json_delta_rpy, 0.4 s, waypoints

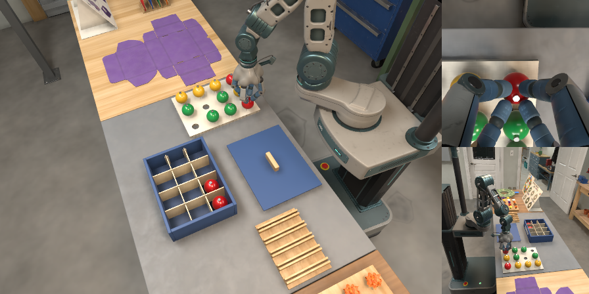R 341 -268 70, 0 0 -100, 65 76 0, 20, tips 0 -19 157, 19 0 157, 0 20 158, -20 0 158. Base. Camera 662 509 931, -14 -56 -82, -94 33 -7

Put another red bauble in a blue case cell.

{"arm": {"position": {"x": 0.9, "y": 1.2, "z": 0.3}, "rotation": {"roll": -0.1, "pitch": -0.1, "yaw": 0.0}, "grip": 0.07, "thumb": {"thumb_x": 0.0, "thumb_y": 4.0, "thumb_z": 1.0}, "index": {"index_x": -5.0, "index_y": 0.0, "index_z": 0.0}, "middle": {"middle_x": 0.0, "middle_y": -5.0, "middle_z": 0.0}, "ring": {"ring_x": 6.0, "ring_y": 0.0, "ring_z": 0.0}}}
